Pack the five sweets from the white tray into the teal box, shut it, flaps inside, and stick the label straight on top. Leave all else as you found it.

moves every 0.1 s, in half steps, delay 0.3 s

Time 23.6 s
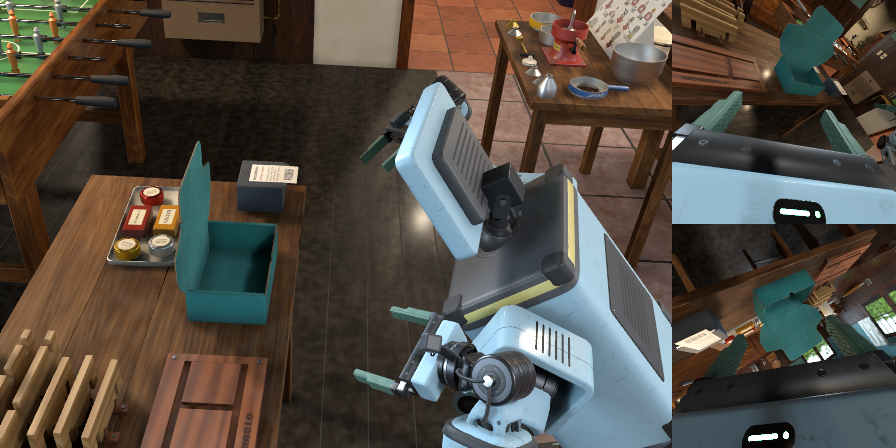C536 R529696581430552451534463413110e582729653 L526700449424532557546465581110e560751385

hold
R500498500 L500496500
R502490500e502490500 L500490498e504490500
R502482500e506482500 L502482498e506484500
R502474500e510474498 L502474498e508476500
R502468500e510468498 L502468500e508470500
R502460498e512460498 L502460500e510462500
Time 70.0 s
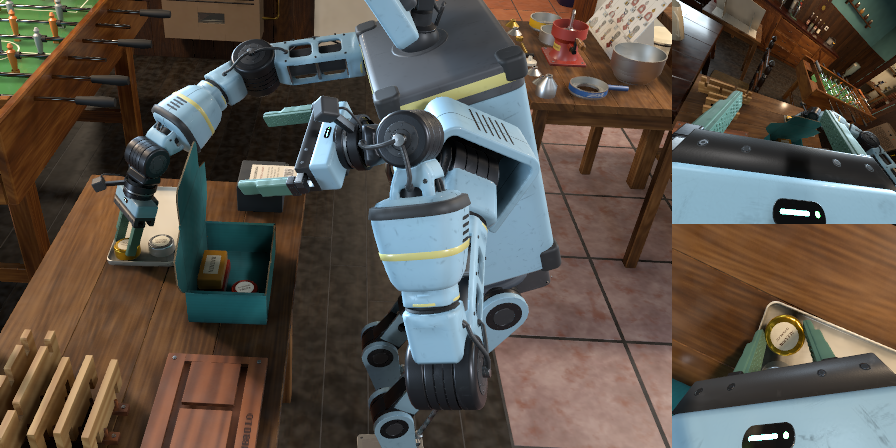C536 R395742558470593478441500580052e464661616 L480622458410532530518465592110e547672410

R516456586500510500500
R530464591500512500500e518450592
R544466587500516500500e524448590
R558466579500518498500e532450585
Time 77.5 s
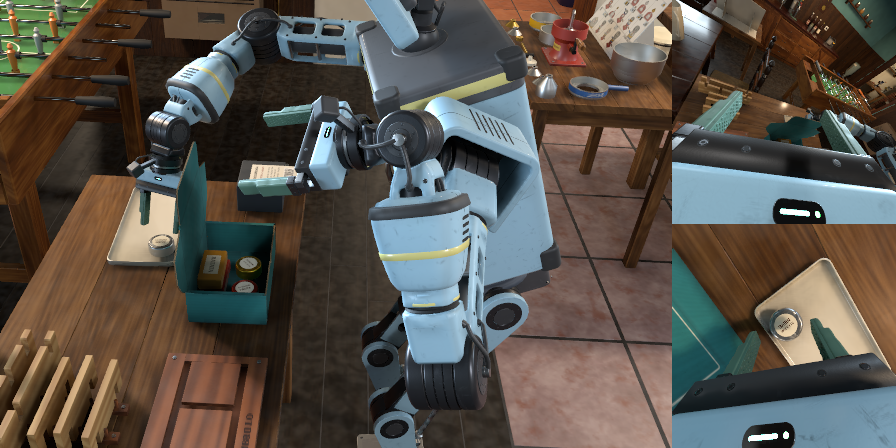C536 R414734563488594469406500535071e466651634 L480622458410532530518465592110e547672410

R500524500
R500514500
hold
R500500500
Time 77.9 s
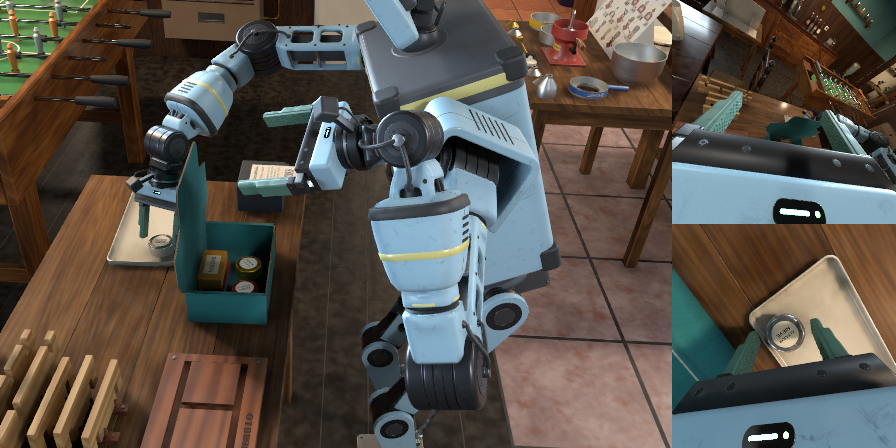C536 R413741561489594469406500535071e465656631 L480622458410532530518465592110e547672410

hold
R500500502500500500497
hold
R500500500500500500497
R500500500500500500497
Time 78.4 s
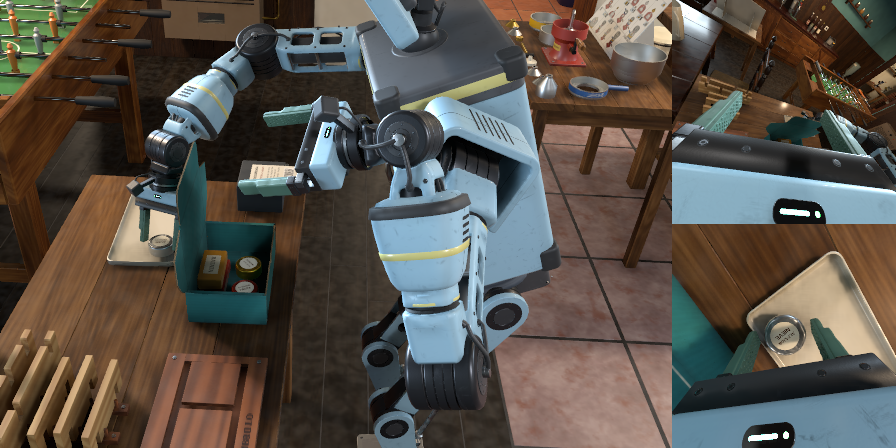C536 R413743561488594469406500535071e465657630 L480622458410532530518465592110e547672410

hold
R500500500500500500497
hold
R500500500500500500497
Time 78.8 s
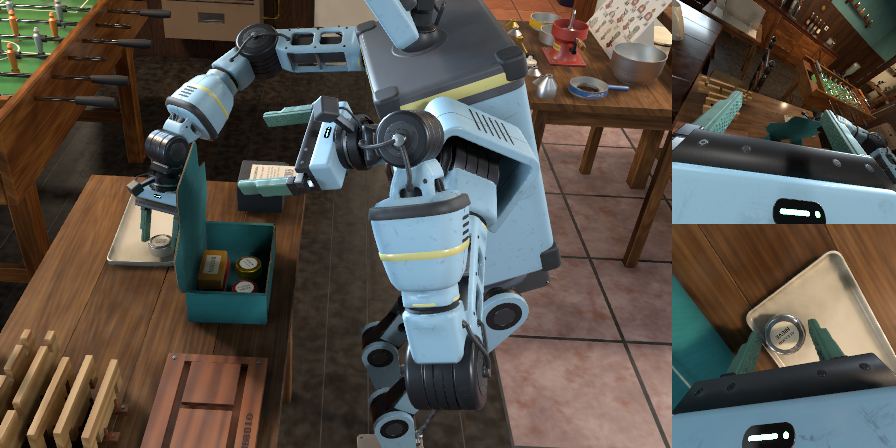C536 R413743562488594469406500535065e465657631 L480622458410532530518465592110e547672410

hold
R500500500500500500497
hold
R500500500500500500497
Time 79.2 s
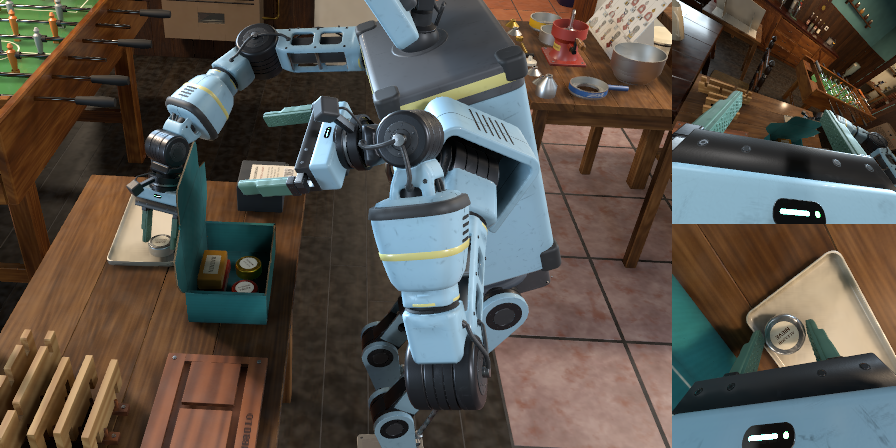C536 R413743562488594469406500535059e465657631 L480622458410532530518465592110e547672410

hold
R500500500500500500497
hold
R500500500500500500497
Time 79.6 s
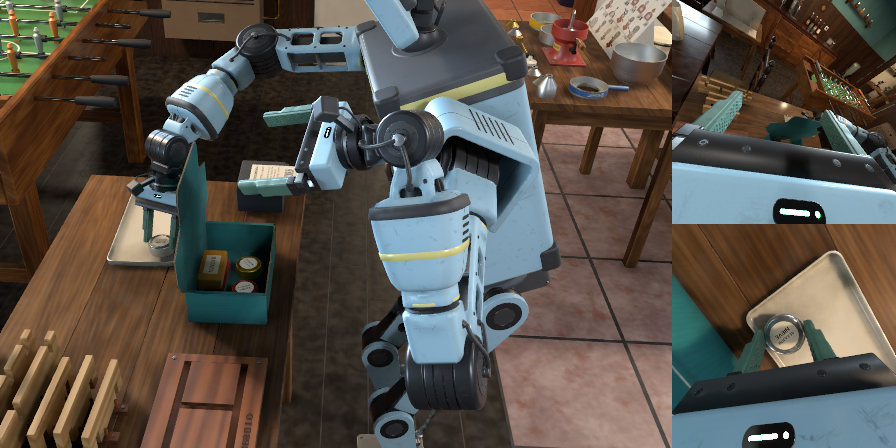C536 R413743562488594469406500535053e465657631 L480622458410532530518465592110e547672410

hold
R500500500500500500497
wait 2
R500472500
R498444504e498458514
R491430530500510500500
R491438558500522498500
R498444580500530500500
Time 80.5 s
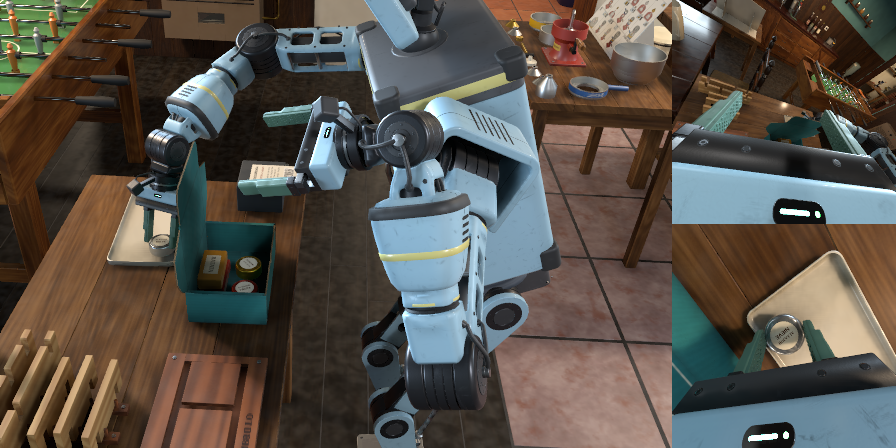C536 R413741561489594469406500535052e465656631 L480622458410532530518465592110e547673410

R510452586502534500500
R526456583502536500500e534448573
R542460577500536500500e539448571
R559462567500534500500
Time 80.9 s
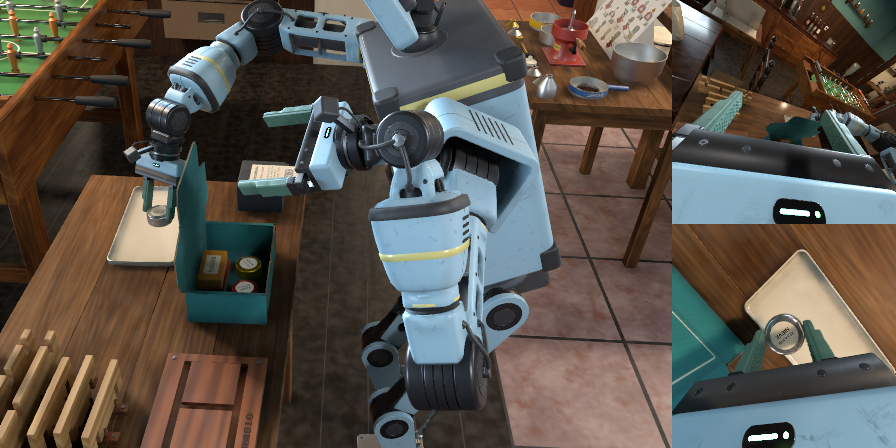C536 R412726575483594471413500550052e469643646 L480622458410532530518465592110e547672410

R575468556502534498500e550476573
R587474542502532498500e549490567
R593480524500532500500
R594486496502532500500
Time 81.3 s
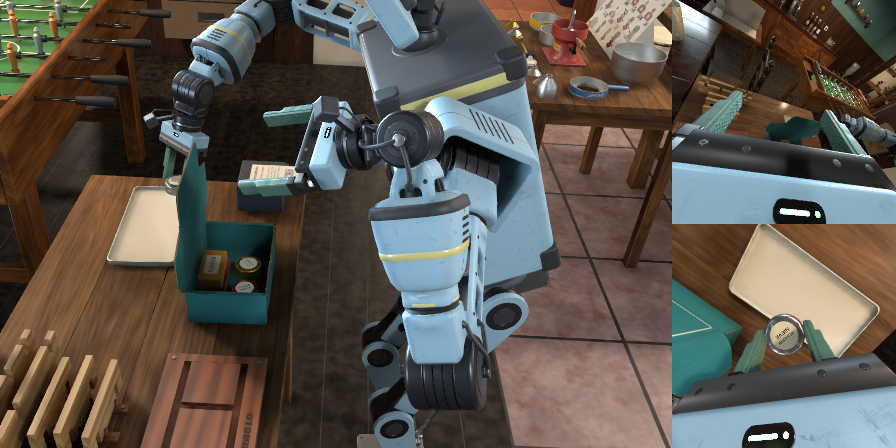C536 R423717591476594477430500571052e479634662 L480622458410532530518465592110e547673410

R591496470502530498500
R575498444502530500500
R560504427502528500500
R546508413500526500500e440500411
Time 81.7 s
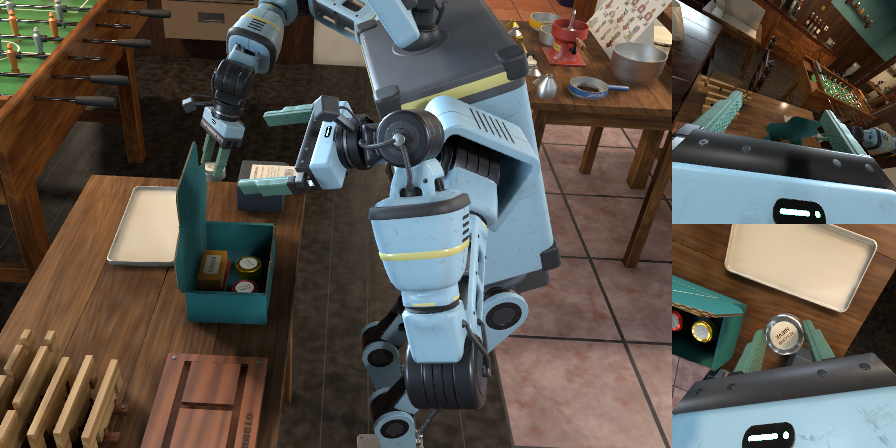C536 R443714593471594483449500586052e485633668 L480622458410532530518465592110e547673410

R534512407500524500500e440504397
R528516403500522500500e444512387
R526522403500520500500e454520383
R526524405500520500500e464528387
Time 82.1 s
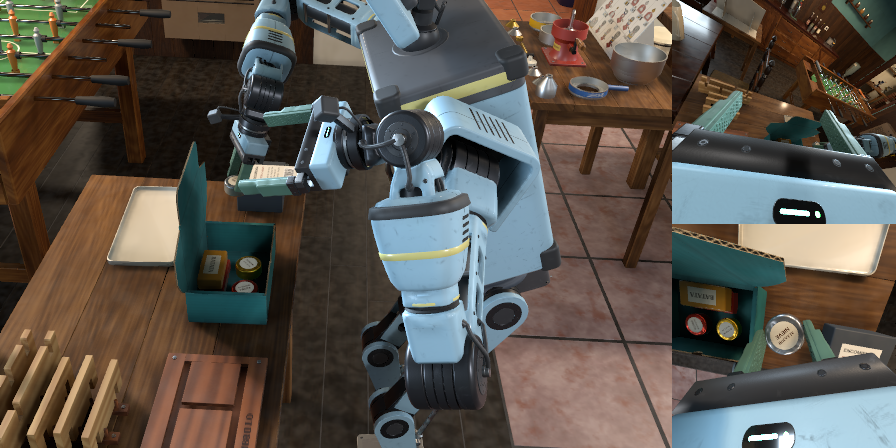C536 R454714579469594489465499594052e476633656 L480622458410532530518465592110e547673410

R522524410500520500500e476530390
R522528428500516500500e484530410
R515518444498510502500e493520434
R509512472498506500500
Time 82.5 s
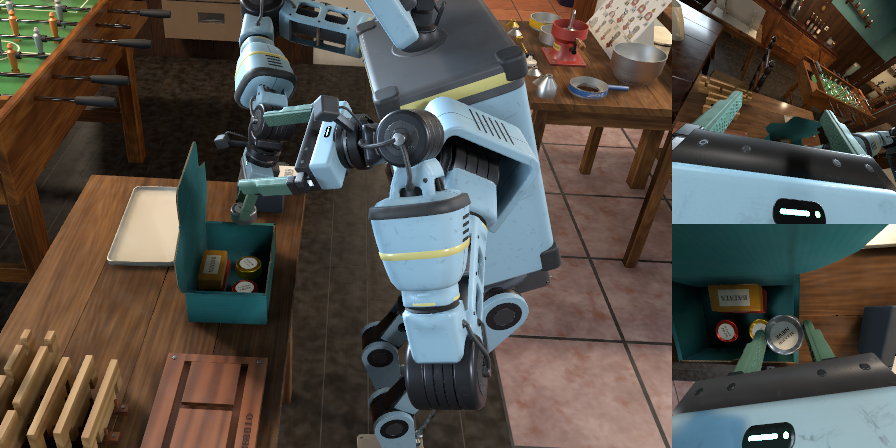C536 R460718558467594494480500598052e466636631 L480622458410532529518465592110e547672410

R502502490
R500500500500500500500
hold
R500502500
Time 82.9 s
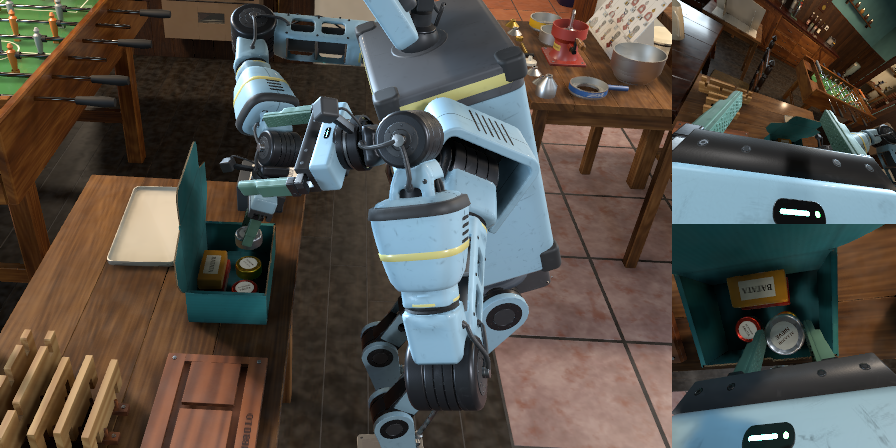C536 R463723546467594497490500599052e463642617 L480622458410532530518465592110e547672410

R498518502
R496538502
R496550502500502500500
R496548500
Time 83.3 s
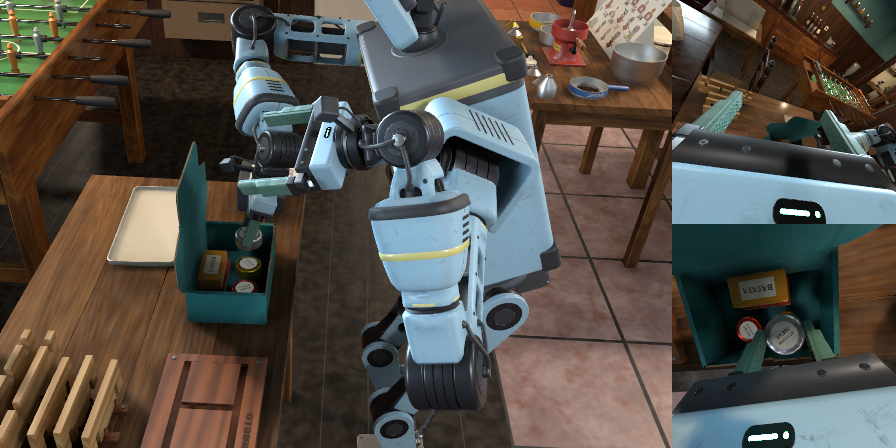C536 R463724546467594497490500599052e463642616 L480622458410532530518465592110e547672410

R500540500
R500528500e502514492
hold
R500504500
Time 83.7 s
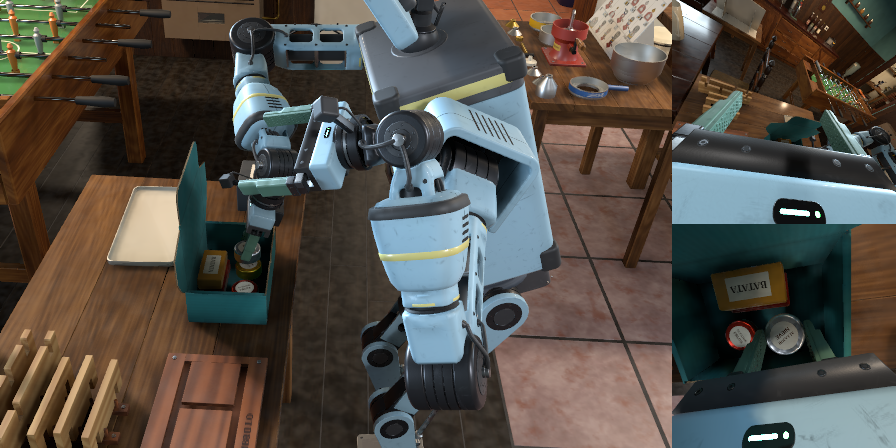C536 R463734546467594497490500600052e463649616 L480622458410532530518465592110e547672410

hold
hold
R500498500500500500517
hold
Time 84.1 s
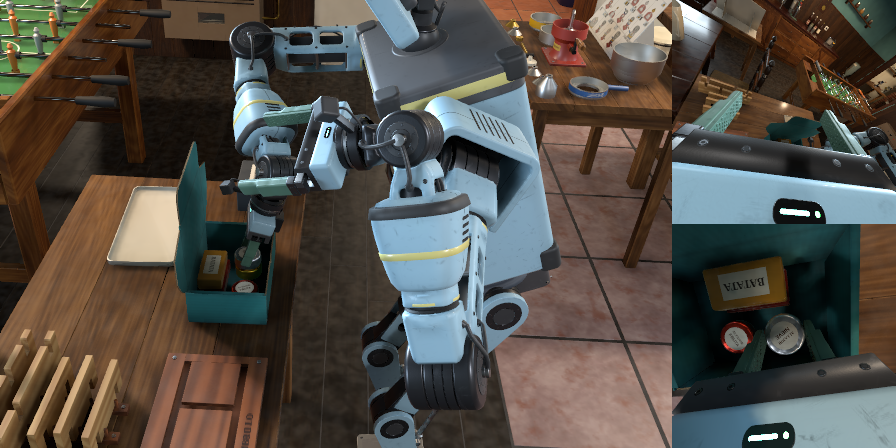C536 R463737546467594497490500600052e463650615 L480622458410532530518465592110e547673410

hold
hold
hold
hold
